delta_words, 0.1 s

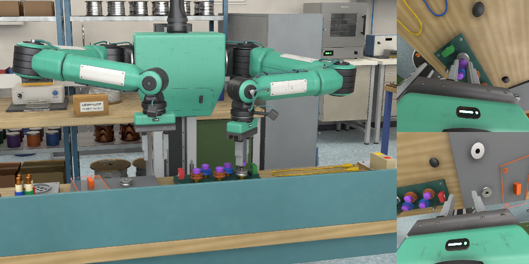R -122 395 1404, 0 100 0, -98 0 -21, 43. L 126 428 1462, 0 100 -1, -52 -1 -86, 21. Base. Camera 500, 0 23 97, 100 0 0

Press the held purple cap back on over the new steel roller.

R right 0 L down 6 tipaway 0 close 21 B500500500
